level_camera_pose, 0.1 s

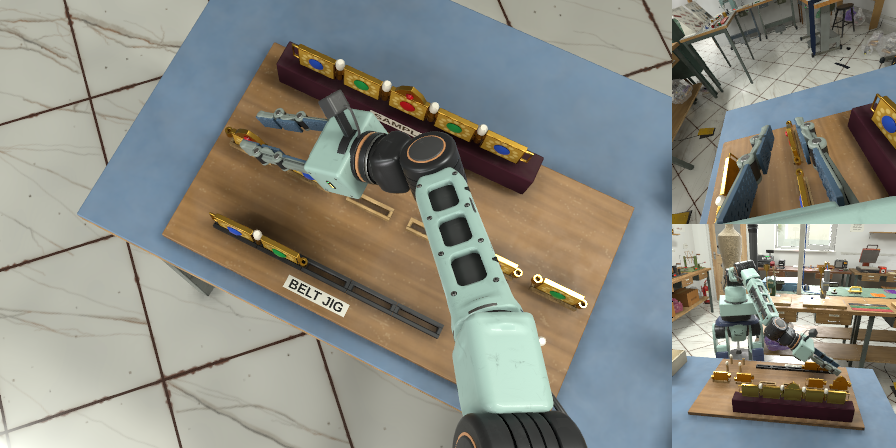R -100 911 369, -75 54 37, 45 1 89, 35. Base. Camera 1039, 0 97 26, 100 0 0
R475728342425554537545501589035 B500500500

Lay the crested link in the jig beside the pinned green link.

R475729343425553538546500589035
